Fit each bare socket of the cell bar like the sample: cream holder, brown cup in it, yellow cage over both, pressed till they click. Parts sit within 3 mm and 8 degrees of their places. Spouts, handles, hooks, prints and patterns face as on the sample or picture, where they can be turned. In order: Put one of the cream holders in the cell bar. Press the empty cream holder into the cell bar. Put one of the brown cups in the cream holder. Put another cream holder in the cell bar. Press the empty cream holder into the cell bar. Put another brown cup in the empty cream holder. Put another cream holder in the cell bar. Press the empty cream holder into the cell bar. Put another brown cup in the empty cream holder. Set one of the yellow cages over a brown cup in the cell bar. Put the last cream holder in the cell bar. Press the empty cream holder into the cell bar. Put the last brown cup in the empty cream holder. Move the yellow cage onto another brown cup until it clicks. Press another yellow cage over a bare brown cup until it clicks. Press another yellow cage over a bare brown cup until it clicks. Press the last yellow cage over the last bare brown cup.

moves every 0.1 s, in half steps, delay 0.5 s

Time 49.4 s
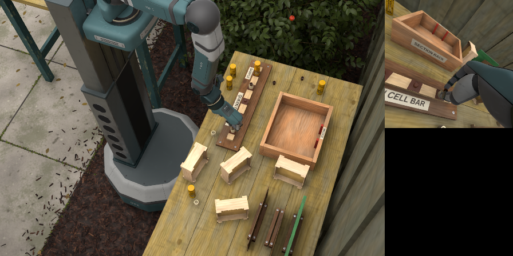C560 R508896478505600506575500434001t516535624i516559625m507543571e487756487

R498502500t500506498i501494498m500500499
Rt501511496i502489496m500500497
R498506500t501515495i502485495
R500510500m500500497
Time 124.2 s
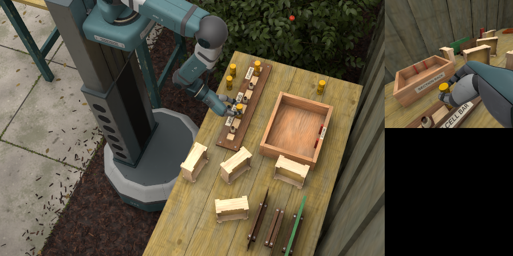C560 R513890493580557518522500403009t517531624i515564625m506546563e493781494

Rm500500503
hold
R500506500
R500512500t500502500
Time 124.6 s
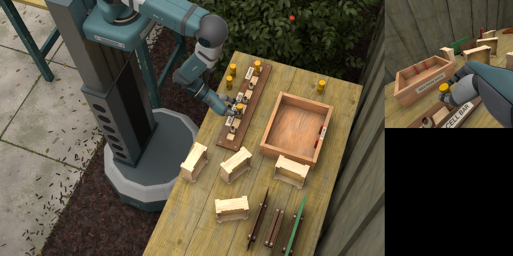C560 R513889493580557518522500403009t516530624i516565625m506544564e493780494

R500510500t500501500i500499500
Rt500499500i500501500m500500499
Rt500498500i500503500
Ri500502500
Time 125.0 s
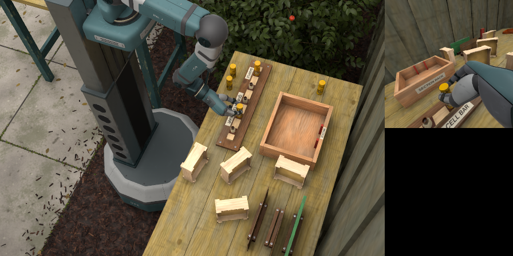C560 R513889493580557518522500403009t517531624i516566625m506544568e493780494

hold
R498498500t499495500i500503500m500500502
R498486500t498494500m500500505
R498474500i499503500m500500506
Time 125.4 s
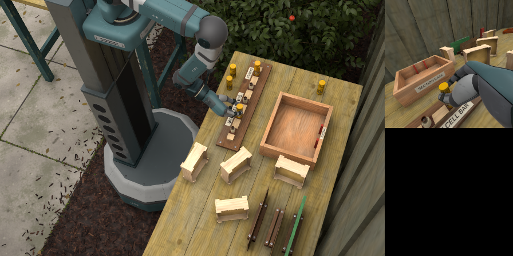C560 R513890493580557518522500403010t518530624i516566625m506544568e493781494

R500470500
R500472502
R498476506500498500500m500500502
R496484514
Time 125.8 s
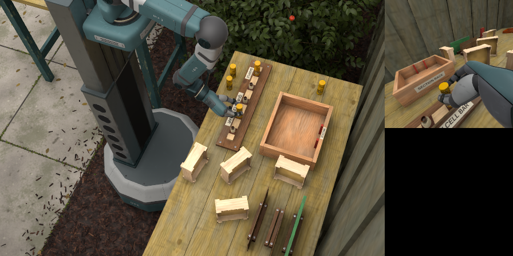C560 R513890493580557518522500403014t517528624i516568625m506544567e493781494

R494492520500496500500
R494498524500494500500
R494504522
R496508514
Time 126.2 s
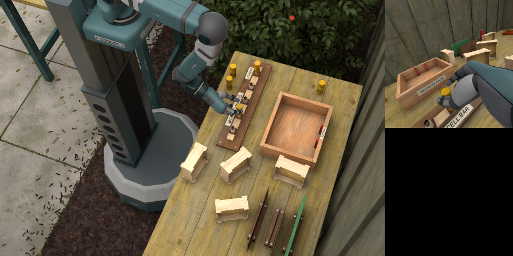C560 R513885493580557518522500403020t516523624i515571625m506544573e493776494

R498514508500498500500
R498520506
R498524506
R500528506
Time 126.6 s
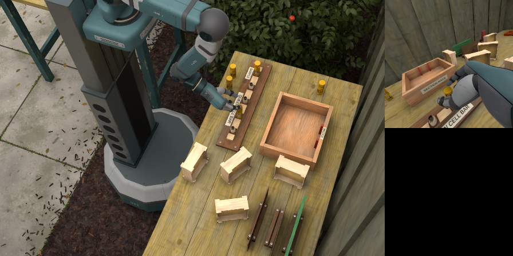C560 R512883497579558520525500403020t516522624i515571625m506544574e494775496

R502528506i498500500
hold
R506510504i495499501
R506496500i494499501
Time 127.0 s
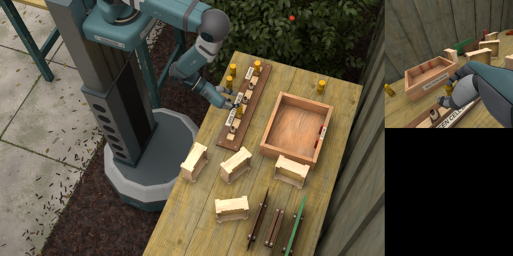C560 R511884499579557521527499404020t516522624i517571625m506544574e495778497

R508488496i494499501
R508488492504502504500i495500500
R508490484504504502500
R506494476502506500500i499500499
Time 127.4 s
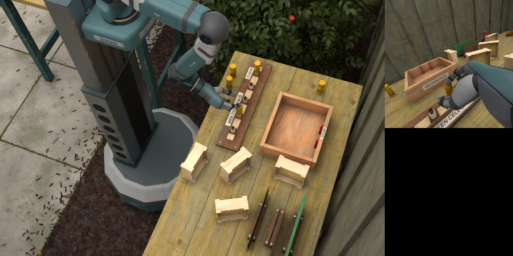C560 R510885499580556520527497404021t516522624i520572625m506544574e494781497

R506504478i501500499
R506512482500504500500
R504520490
R500524496i500499500
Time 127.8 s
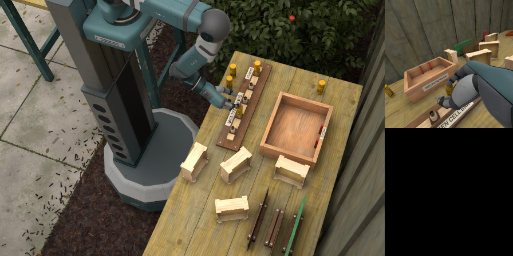C560 R512883498579557521526499403020t516522624i514571626m506544574e495776496

R500524498t500504499i501496499m500500499
R500518500t499503500i500497500m500499500
R500510500m500500499
R498506500t500502500i500499500m500500497
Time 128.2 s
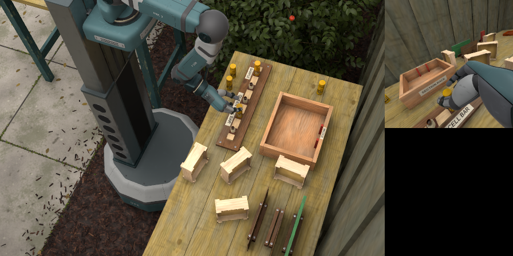C560 R513884493580557519523500403020t516522624i515571625m506544574e493775494

Rt500501500m500501500
Rt500503499i500497499m500500499
Rt500501500i500499500m500500502
Rt500502500i500498500m500500499
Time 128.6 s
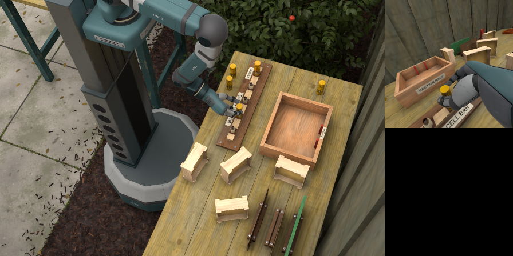C560 R513888493580557518522500403017t516525624i516568625m506544574e493779494

Rt500503501i500499501m500500502
Ri500498501
Rt500504500i500497500
Rt500505500i500495500
Rt500503499i500497499
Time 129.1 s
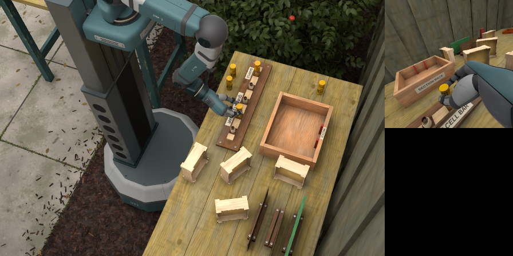C560 R513889493580557518522500403013t515527624i516567625m507544573e493780494

Rt500504499i500496499m500500497
hold
Rt500505499i500495499m500500497
Rm500500497
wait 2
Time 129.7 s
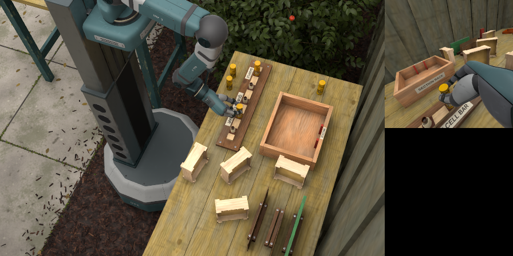C560 R513889493580557518522500403009t515530625i515565626m507544575e493780494

R500498500
Ri501496499m500500499
R500496500t500504499
R500496500
R500494500i500497499
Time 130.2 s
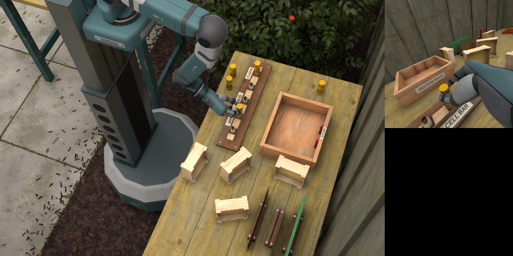C560 R513889493580557518522500403009t515530625i515564625m507544570e493780494

R500494500
Rm500500501
hold
hold
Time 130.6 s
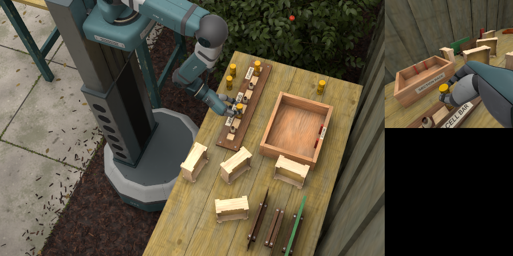C560 R513889493580557518522500403009t515530625i515564626m507544569e493780494

R500492500i501495499
R500480500t501505499m500500499
R500470500
R500466498t500505499
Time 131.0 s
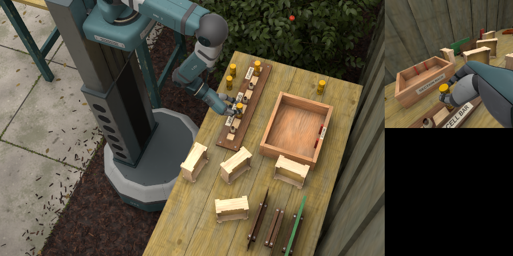C560 R513888493580557518522500403009t515530624i515565625m507544570e493779494

R496470490500504500500
R490480478500508500500
R482488460500512500500
R476496448500516500500
R476502446500516500500
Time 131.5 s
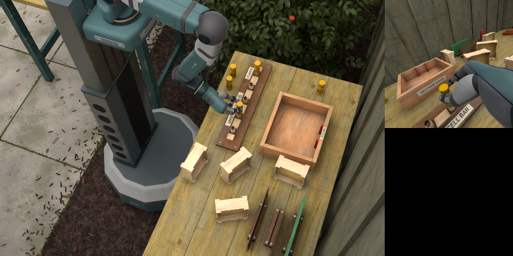C560 R513884493580557518522500403009t515530624i515565625m507544569e493775494

R480508454500514500500
R484510466500510500500
R488508478500506500500
R494506490
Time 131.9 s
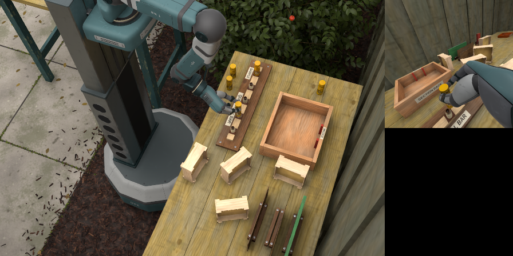C560 R511879488581558514517500402009t515530624i515565625m507544569e491770490

R498502496500502500500
hold
hold
R500506500
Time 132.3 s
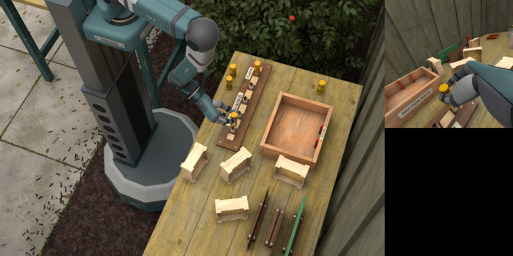C560 R507880478582557506508500400009t515530624i515565625m507544569e486771483

R500514498
R500518500
R500518500
R500518500
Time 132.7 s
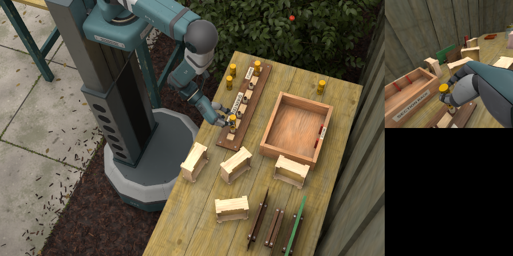C560 R506881477582557505506500400009t515530624i515565625m507544569e485772482

R500518500
R500518500
R500516500
R500512500
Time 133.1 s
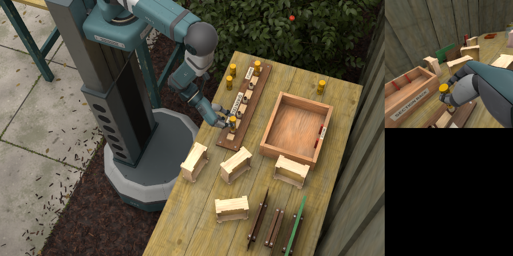C560 R506884477582557505506500400009t515530624i515565625m507544569e485774482

R500508500
hold
hold
hold
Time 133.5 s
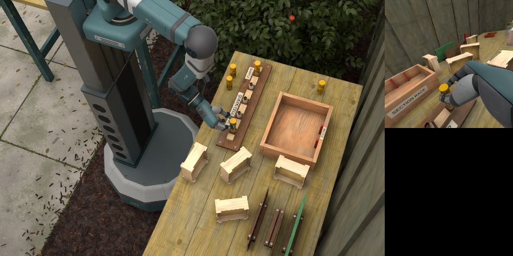C560 R506888477582557505506500400009t515530624i515565625m507544569e485778482

R500502500t502512497i501489497
R500504500t503522493i503479493m500500499
R500508502t504531487i505470487m500500497
R500512502
R500516502m500500497
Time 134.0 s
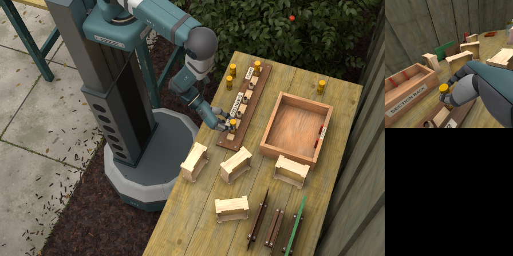C560 R506889477582557505506500400009t515530624i515565625m507544569e485779482

R500518500t501530487m500500497
R500518500
hold
Rt499530487i503470487m500501499
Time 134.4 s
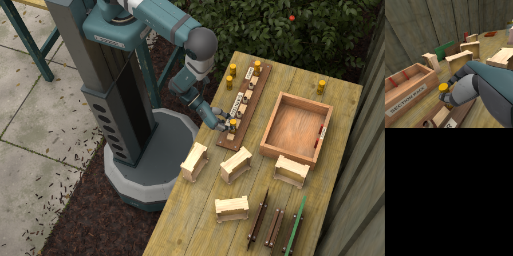C560 R506890477582557505506500400007t517532624i516563625m507544567e485780482

hold
R502512500t499527489i503473489m500501499
R504506500t497520493i501480493
R504502498t497515495i502485495
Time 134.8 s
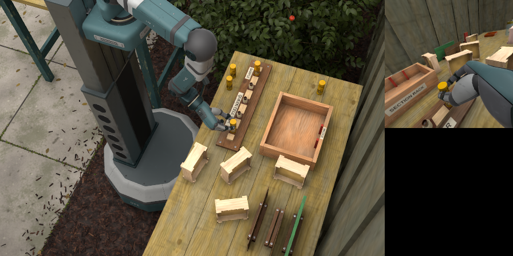C560 R506891477582556504506499400007t520532624i518563625m507544564e485782482

R504500498t497511497i502488497
Rt497509498i501491498
R502500500t498508498i501493498
R502498500t498507498i501494498
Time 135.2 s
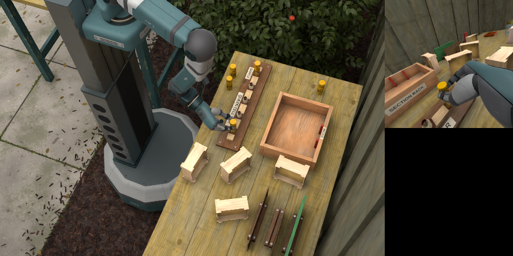C560 R506891477582557504506499400007t520532624i515563625m507545563e485782482

R502496500t499506499i501495499m500500502
R502494500t499505499i501495499m500499503
R500494500i500496499
Rm499499503
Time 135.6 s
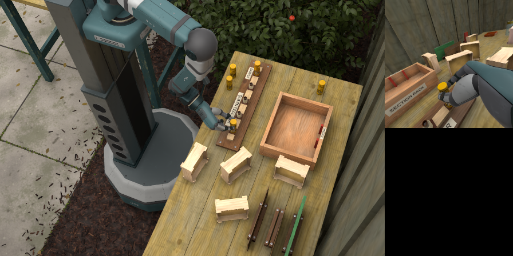C560 R506890477582557505506500400009t518531625i515564625m507545563e485781482

Rt499504499m499500503
hold
R500502500t500504499m500500502
R500506500
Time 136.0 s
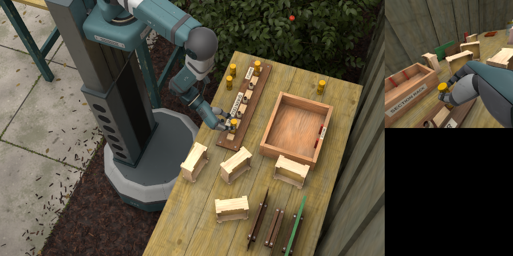C560 R506889477582557505506500400009t518531625i515565626m507544565e485780482

R500512500t500503499i500496499
R500510500t500501500i500499500m500500499
Rt499499500i500501500
Rt499497500i500504500
Rt499496500i500504500
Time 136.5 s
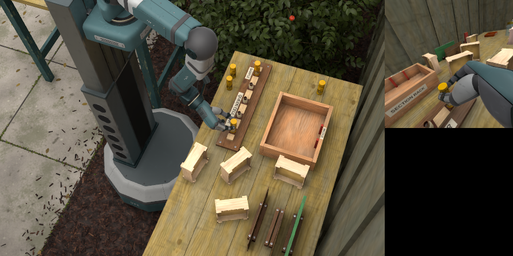C560 R506889477582557505506500400009t517531625i515565625m506544568e485779482

hold
Rt499497500i500501500m500500502
Rt498499500i500499500m500500505
R500498500t498496500i500502500m500500505
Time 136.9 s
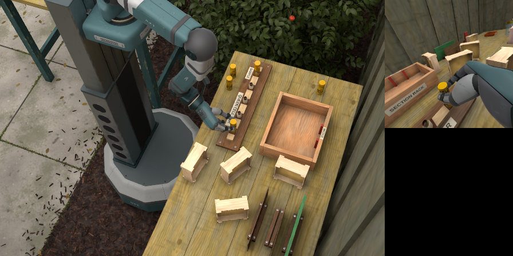C560 R506891477582557505506500400010t518530625i515565626m506544567e485781482

R502486500m500500505
R502472500m500500502
R502466502m500500502
R500472502500500500500
